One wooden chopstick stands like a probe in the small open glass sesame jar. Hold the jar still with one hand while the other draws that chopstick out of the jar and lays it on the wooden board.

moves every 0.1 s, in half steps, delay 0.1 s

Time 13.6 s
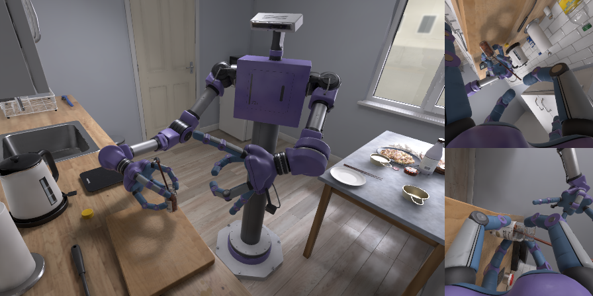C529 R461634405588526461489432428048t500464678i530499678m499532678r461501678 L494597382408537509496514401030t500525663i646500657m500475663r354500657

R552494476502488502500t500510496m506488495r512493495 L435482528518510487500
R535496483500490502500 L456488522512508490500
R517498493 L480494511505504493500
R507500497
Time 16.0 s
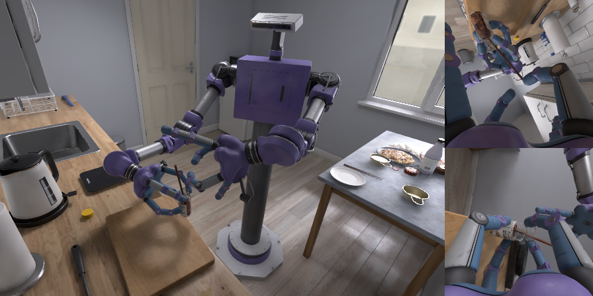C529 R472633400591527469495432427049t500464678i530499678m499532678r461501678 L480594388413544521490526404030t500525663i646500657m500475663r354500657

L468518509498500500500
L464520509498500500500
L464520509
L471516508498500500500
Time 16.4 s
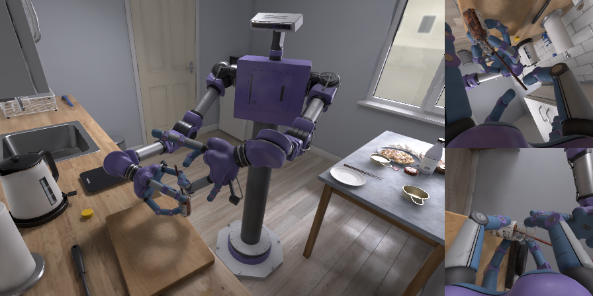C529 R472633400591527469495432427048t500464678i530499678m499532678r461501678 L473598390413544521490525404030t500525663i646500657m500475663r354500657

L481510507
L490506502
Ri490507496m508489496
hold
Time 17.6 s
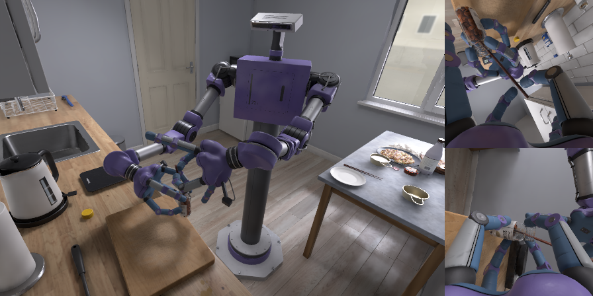C529 R472633400591527469495432427049t500464678i530499678m499532678r461501678 L470600391413544521490525404013t500516663i646500657m500483663r354500657

Lt500495500m500505500
Lt500495500m500505500
Lt500495500m500506499
Lt500500499i499500501m500502498r501500501
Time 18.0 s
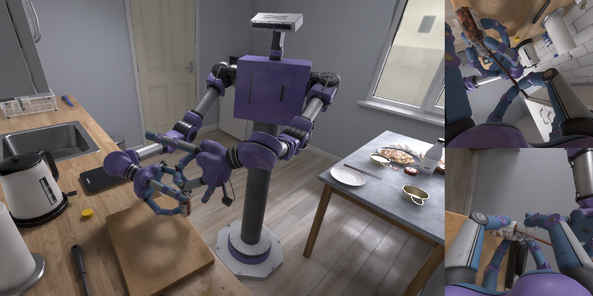C529 R472633400591527469495432427049t500464678i530499678m499532678r461501678 L470600391413544521490525404003t500510663i646500657m500488664r354500657

Lt500499498i495500505m500504496r505500505
Li493500506m500503496r507500506
Lt500497498i493500505m500504498r507500505
Li495500504r505500504
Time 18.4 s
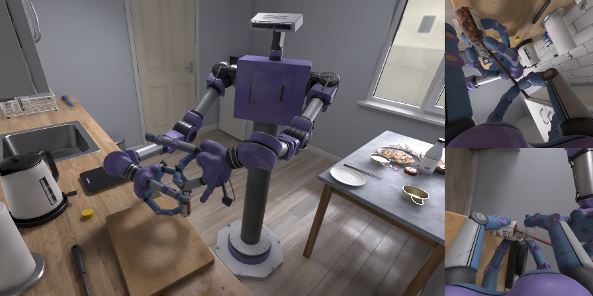C529 R472633400591527469495432427049t500464678i530499678m499532678r461501678 L470600391413544521490525404002t500511663i641500662m500489662r359500662

Li494500504r506500504
Li494500504r506500504
L500496500
L500490498t500498499i497500502
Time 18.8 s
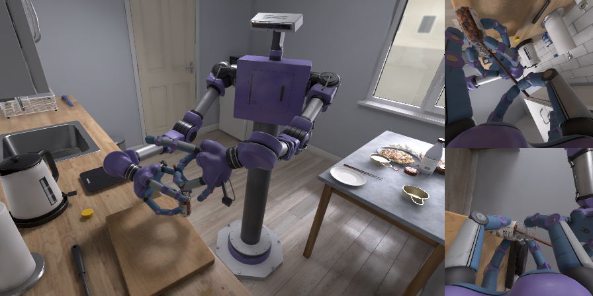C529 R472633400591527469495432427049t500464678i530499678m499532678r461501678 L470600391413544521490525404000t500510662i634500667m500490663r367500667

L499478496
L495464491
L494448487
L495432483
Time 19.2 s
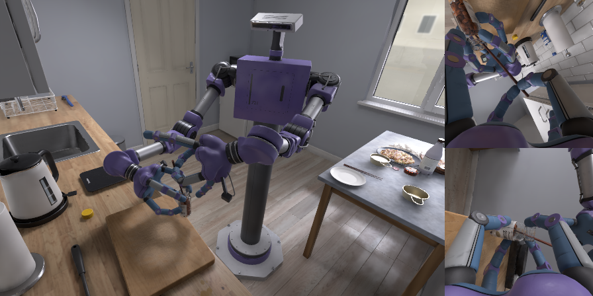C529 R472633400591527469495432427049t500464678i530499678m499532679r461501678 L469596390413544521490525404000t500510663i632500668m500490663r368500668

L495422481
Rt500510497i487501494m501486494r513499495 L493420481
L493428483
L496446487r501500501
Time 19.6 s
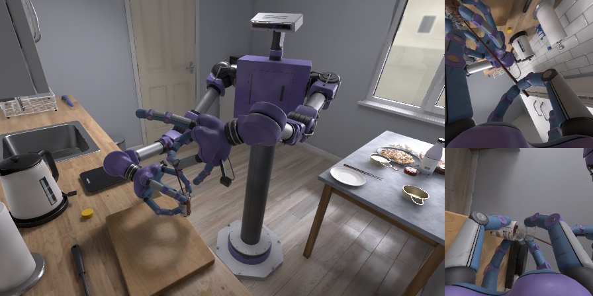C529 R472633400591527469495432427048t500464678i530498678m499532678r461502678 L468578385413544521489525404000t500509663i632500668m500490663r368500668

L497466491
L499484496
hold
hold
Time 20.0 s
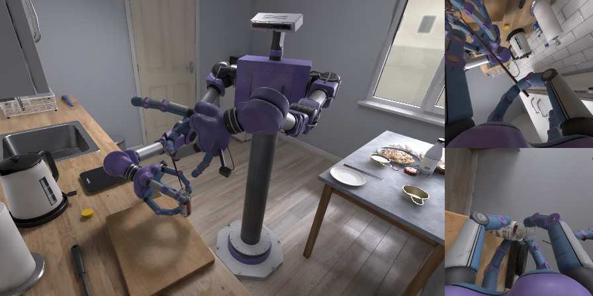C529 R472633400591527469495432427048t500464679i530498678m498531678r461502678 L467572384413545521489525404000t500509663i631500668m500490663r368500668

hold
L502508490502494500500
L505520481504488499500
L511536467509480497500
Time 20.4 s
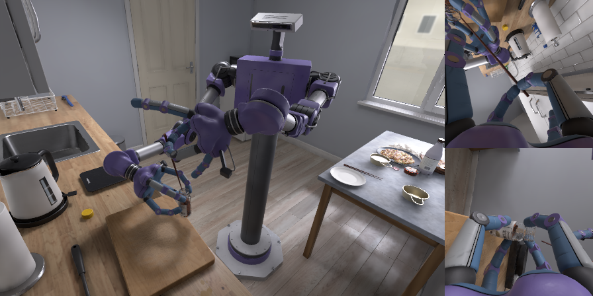C529 R472633400591527469495432427048t500464679i530498678m498531678r461502678 L467573382412544519492526404000t500509663i631500668m500490663r368500669

L513546455512474498500
L516554450516470498500
L520554448516468498500
L522552451516466498500
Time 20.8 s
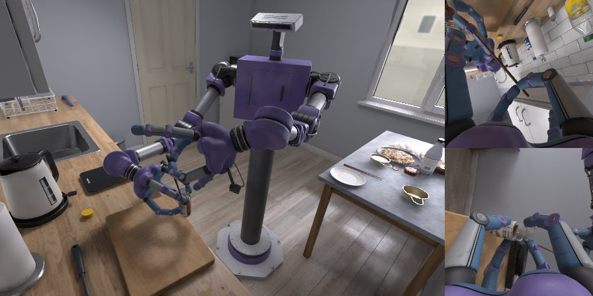C529 R472633400591527469495432427048t500464679i530498678m498531678r461502678 L470583372411545506511536407000t500509663i631500668m500490663r368500669

L521548453517466496500
L521546455517468496500
L521542457517468496500
L522538461517468496500
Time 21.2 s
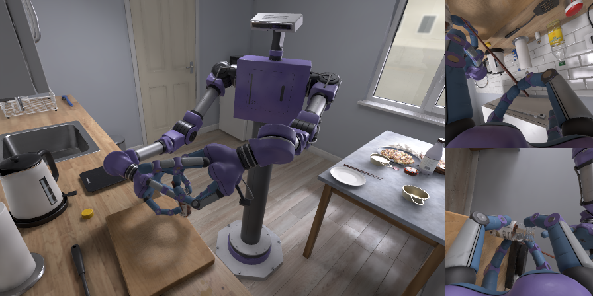C529 R472633400591527469495432427048t500464679i530498678m498531678r461502678 L475593362412547491534546418000t500509663i631500668m500490663r368500669

L520532465517468496500
L517528468519468497500
L515524470521468497500
L514518474521470497500
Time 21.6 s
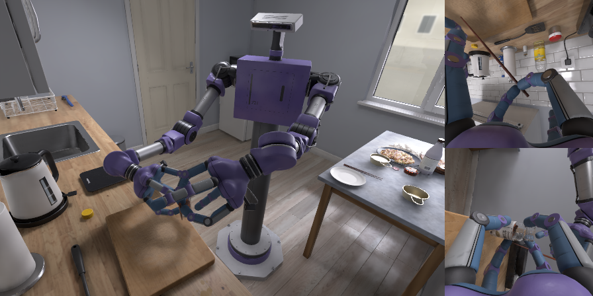C529 R472633400591527469495432427048t500464679i530498678m498531678r461502678 L480600354417551477552556436000t500509663i631500668m500490663r368500669

L512516477521470497500
L509510481523472497500
L505508483523472497500
L504504484523472497500
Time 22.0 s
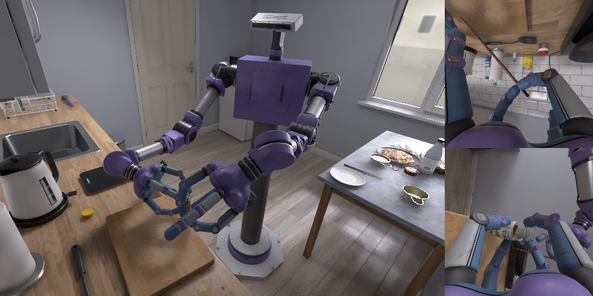C529 R472633400591527469495432427048t500464679i530498678m498531678r461502678 L482603348424557469565564459000t500509663i631500668m500490663r368500669

L502502490525472498500t500497498m500502499
L501500494525474498500
L498500498525474498500
L498500502525474498500
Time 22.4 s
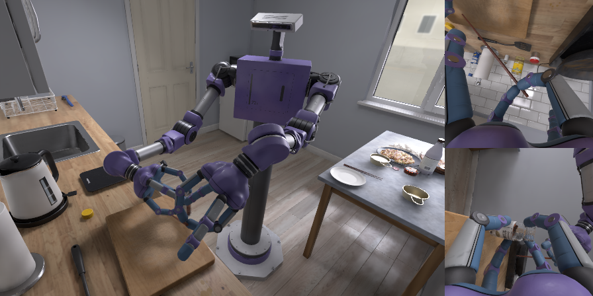C529 R472633400591527469495432427048t500464679i530498678m498531678r461502678 L483604346430563466571568482000t500509662i631500668m500490663r368500669

L497500504525474498500
L499502506525474498500
L499504508525474498500
L498508512527474498500
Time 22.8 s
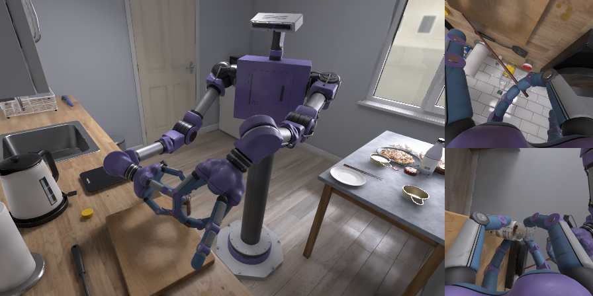C529 R472633400591527469495432427048t500464679i530498678m498531678r461502678 L483605347439571465572568513000t500509662i631500668m500490663r368500669

L498508512527472498500
L500514514525472498500
L502516514525474498500
L504522517525474498500
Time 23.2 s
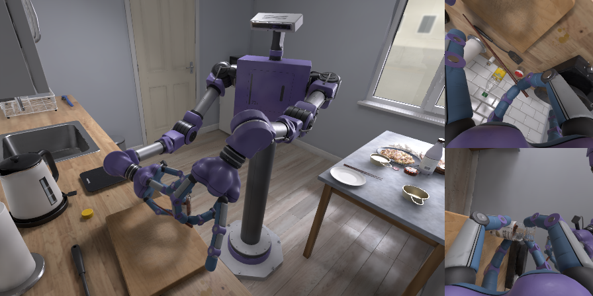C529 R472633400591527469495432427048t500464679i530498678m498531678r461502678 L483607349446577467568563537000t500509662i631500668m500490663r368500669

L504526517525474498500
L501534518524474500500
L504536517524474500500
L505544519524474500500
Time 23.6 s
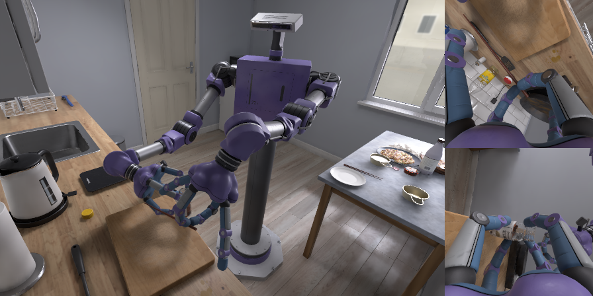C529 R472633400591527469495432427048t500464679i530498678m498531678r461502678 L484613353453583472559554561000t500509662i631500668m500490663r368500669

L505548519524474502500
L507558521526474502500
L509562522526472502500
L509566522524472504500
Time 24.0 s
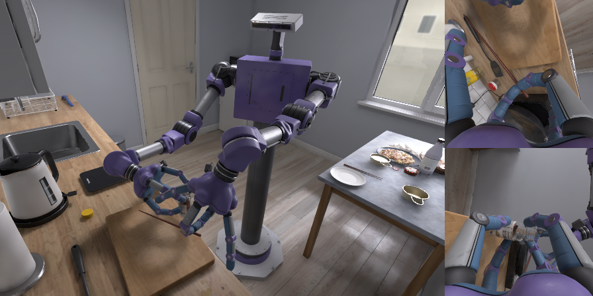C529 R472633400591527469495432427048t500464679i530498678m498531678r461502678 L485626358457588480542539582000t500509662i631500668m500490663r368500669

L507572521524474504500
L509580522526474504500
L511580522523476506500
L511578522519480505500
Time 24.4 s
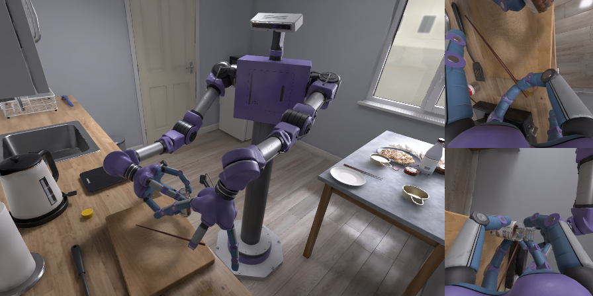C529 R472633400591527469495432427048t500464679i530498678m498531678r461502678 L487639362458590487525526593000t500509662i631500668m500490663r368500669

L507568517516484504500
L504552511510490502500
L503538505504494501500
L502522500
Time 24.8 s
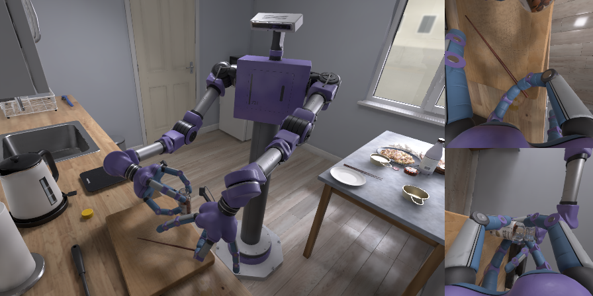C529 R472633400591527469495432427048t500464679i530498678m498531678r461502678 L488655367456590492512514598000t500509662i631500668m500490663r368500669

L502516500
hold
hold
hold
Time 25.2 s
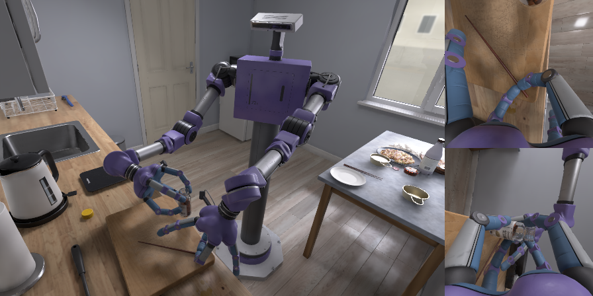C529 R472633400591527469495432427048t500464679i530498678m498531678r461502678 L488658367456590492511514598000t500509662i631500668m500490663r368500669

hold
Lt500499499m500501499
Lt500501500m500501500
Lt500502500m500498500
Lt500505500m500495500
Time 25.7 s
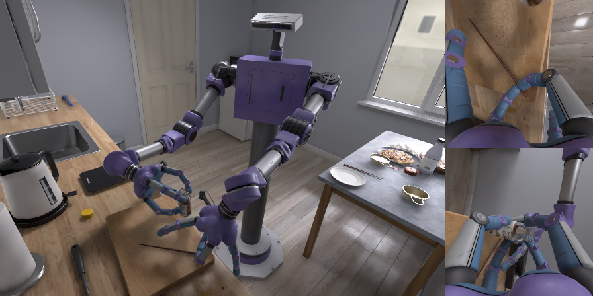C529 R472633400591527469495432427048t500464679i530498678m498531678r461502678 L488658367456590492511514598000t500509662i631500668m500490663r368500669

Lt500511500i505500497m500488500r495500497
Lt500521501i509500493m500478500r491500493
Lt500520506i510500492m500475508r490500492
Lt500520510i509500493r491500493
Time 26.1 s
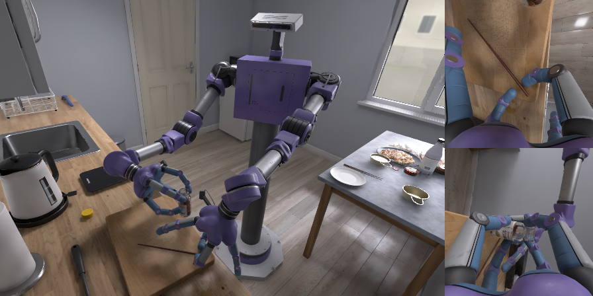C529 R472633400591527469495432427048t500464679i530498678m498531678r461502678 L488658367456590492511514598032t500526663i637500664m500474663r363500664

L500502500t500513507i506500495r494500495
Lt500515507r497500497
Lt500511503i502500499
Lt500510502r497500497
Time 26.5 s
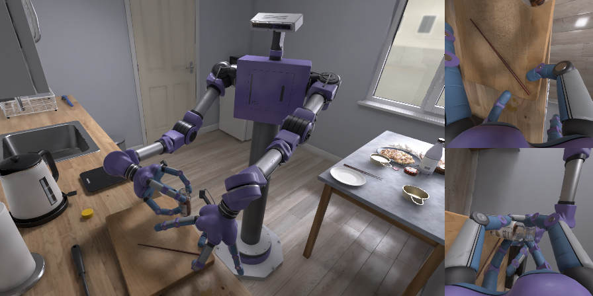C529 R472633400591527469495432427048t500464679i530498678m498531678r461502678 L488656366456589492511514598055t500535667i645500658m500460671r358500661

Lt500507499r497500497
Lt500506499r497500497
L500508502t500504500
L500504502t500503502r494500495
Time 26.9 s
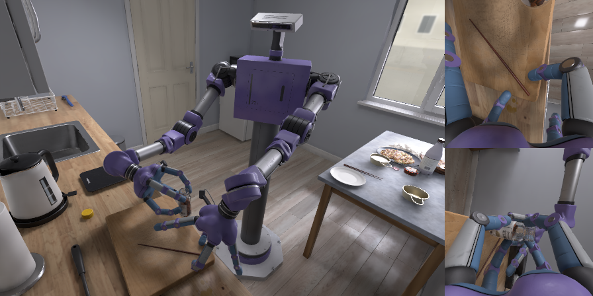C529 R472633400591527469495432427048t500464679i530498678m498531678r461502678 L488657366456590492511514598058t500538664i646500657m500460671r361500663

L502496502t500501502r493500494
L502490500t500500502r492500493
R494500501 L504478501t500498502r497500497
R485500506500504500500 L506466501t500499504
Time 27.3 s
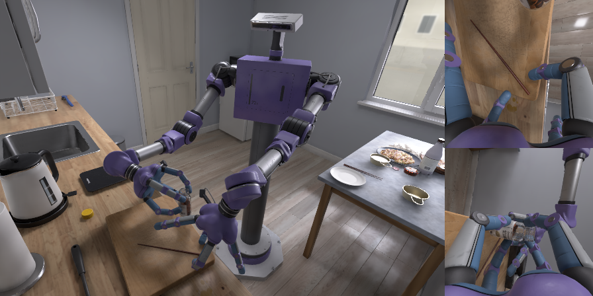C529 R472633400591527469495432427048t500464679i530498678m498531678r461502678 L489655367456590492511514598059t500539666i646500658m500460671r354500658

R467502515500508500500 L506454501t500500504
R450504525500512500500 L508440501t500501503
R434506532500516500500 L512428502
R423504539500520500500 L514420504t500501501
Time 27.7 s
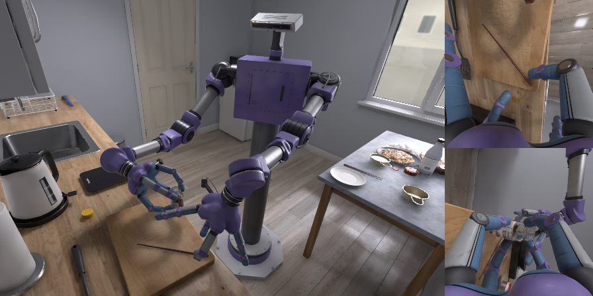C529 R463633404589527463491432427048t500464679i530498677m498531678r461502678 L490644367456590491511515598059t500539670i646500658m500460671r354500658

R417504542500522500500 L514420502
R415504542500520500500 L512428502
R417504542500520498500 L510444502
R417504542500522498500 L506462501
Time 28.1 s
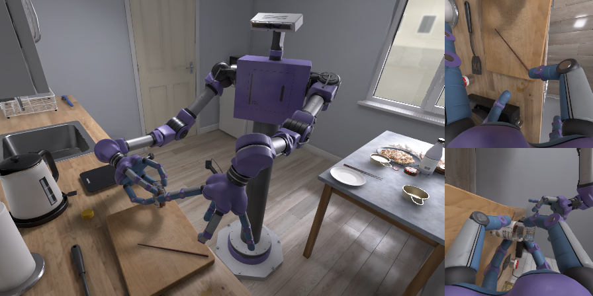C529 R445634412582528450480432429048t500464679i530498677m498531678r461502678 L493628367456589491511515598060t500540671i646500658m500460671r354500658

R414506544500522500500 L504478501
R415504542498522500500
R415506542498522500500
R417506542500520500500
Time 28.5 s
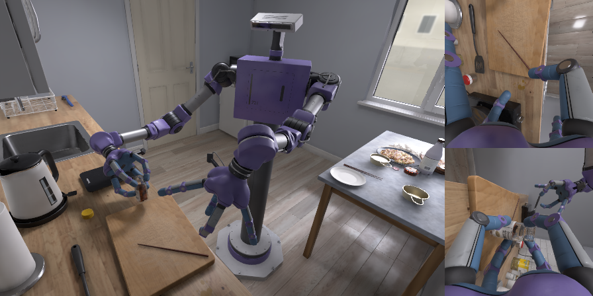C529 R426635421573527437468432434048t500464679i530498677m498531678r461502678 L494624367456590492511514598060t500540671i646500658m500460671r354500658

R419506540500520500500
R428508535500518500500
R441514529500516500500
R458520520500512500500
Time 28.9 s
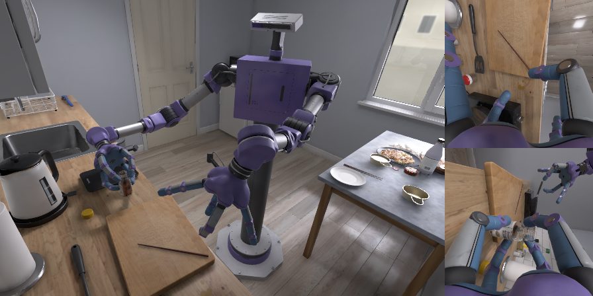C529 R411636428564528429460432438048t500464679i529498677m498531678r461502678 L494624367456590492511514598060t500540671i646500658m500460671r354500658

R474528512
R489534504
R498536500500502500500t500510496i489503495m504487494r513497495
R500532500
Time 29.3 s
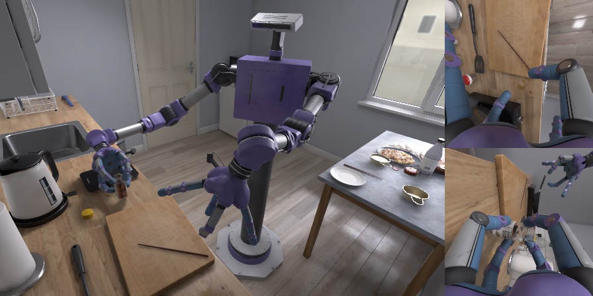C529 R404643431560528425457432440048t500464679i529498677m498531678r461502678 L494624367456590492511514598060t500540671i646500658m500460671r354500658

R500524502
R502516500
R502508500
R500504500
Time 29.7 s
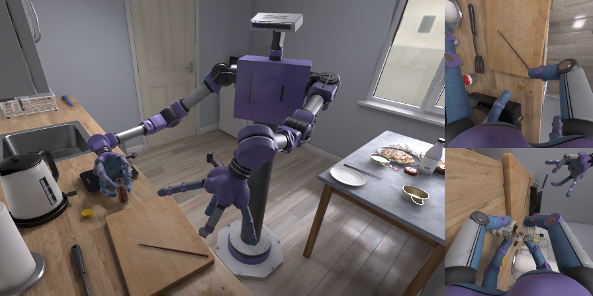C529 R405648431560528425457432441048t500464679i530498678m498531678r461502678 L494624367456590492511514598060t500540671i646500658m500460671r354500658

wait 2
Rt500508497i491502496m502490496r510498496
Rt500503499i497501499m501497499r503499499
Rt500499500i501500500m500501500r499500500
Rt500497500i503500500m500503500r497500500
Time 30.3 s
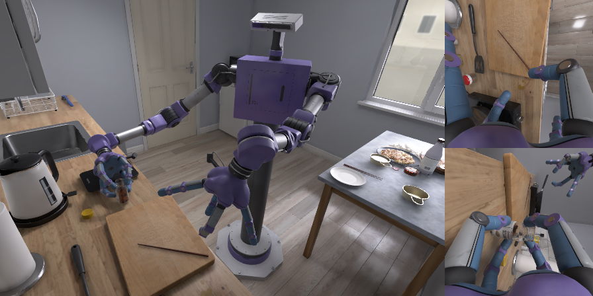C529 R404648431560528425457432441048t500464679i530498678m498531678r461502678 L494624367456590492511514598060t500540671i646500658m500460671r354500658

Rt500495500i505500500m500505500r495500500
Rt500483499i522502500m501521500r482498500
Ri522502500m502521500r484498500
Rt500490500i516502501m502515500r492498500
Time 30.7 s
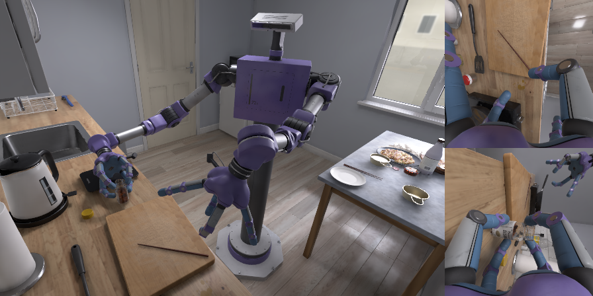C529 R404648431560528425457432441064t500456679i538498678m498539678r454502678 L494624367456590492511514598060t500540671i646500658m500460671r354500658

hold
hold
Rt500501500
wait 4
R495496505
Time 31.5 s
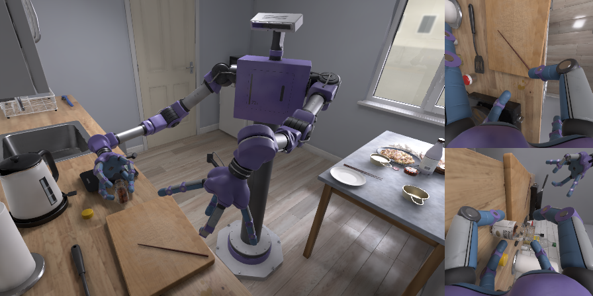C529 R404648431560528425457432441088t500446679i554500679m500554678r446500678 L494624367456590492511514598060t500540671i646500658m500460671r354500658

R490492513
R480484525
R475480533
R470476538
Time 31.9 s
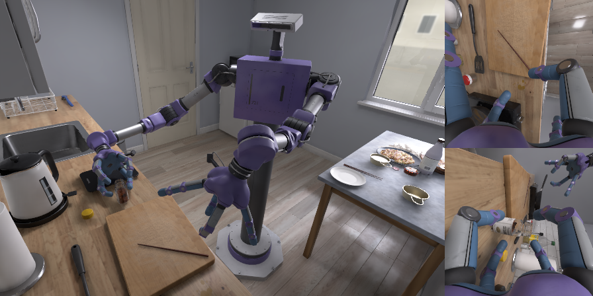C529 R402646434560528425457432441088t500446679i554500679m500554678r446500678 L494624367456590492511514598060t500540671i646500658m500460671r354500658

R468472540
R468462540
R470452538
R474442535
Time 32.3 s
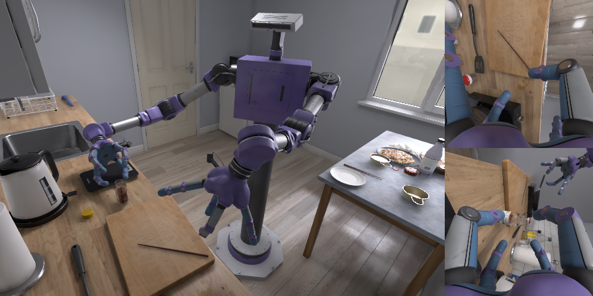C529 R395639443560528425457432441088t500446679i554500679m500554678r446500678 L494624367456590492511514598060t500540671i646500658m500460671r354500658

R477442529
R483454522
R490470515
R495484507
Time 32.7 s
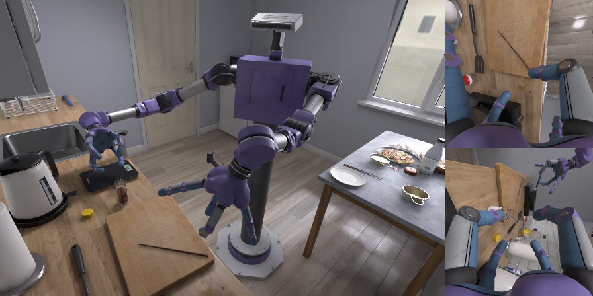C529 R390628449560528425457432440088t500446679i554500679m500554678r446500678 L494624367456590492511514598060t500540671i646500658m500460671r354500658

hold
hold
hold
hold
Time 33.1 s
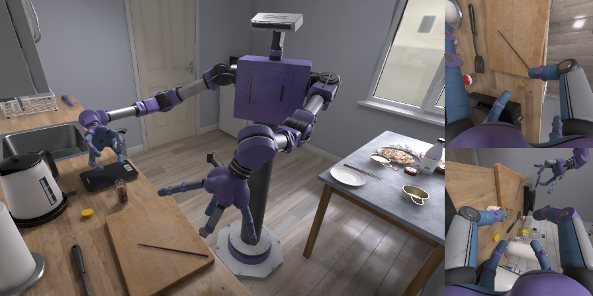C529 R390626449560528425457432441088t500446679i554500679m500554678r446500678 L494624367456590492511514598060t500540671i646500658m500460671r354500658

hold
hold
hold
hold
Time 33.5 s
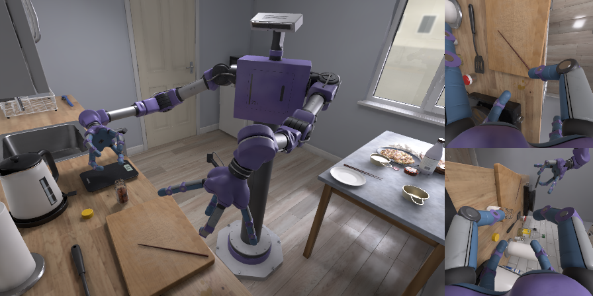C529 R390626449560528425457432441088t500446679i554500679m500554678r446500678 L494624367456590492511514598060t500540671i646500658m500460671r354500658

hold
hold
hold
hold
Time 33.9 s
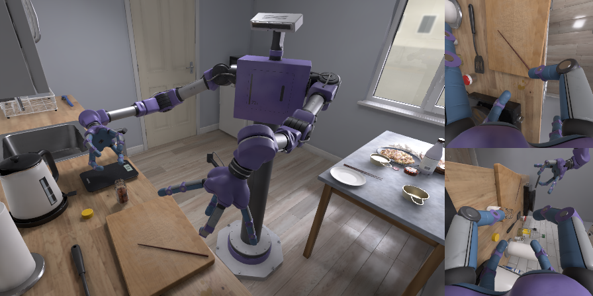C529 R390626449560528425457432441088t500446679i554500679m500554678r446500678 L494624367456590492511514598060t500540671i646500658m500460671r354500658

done
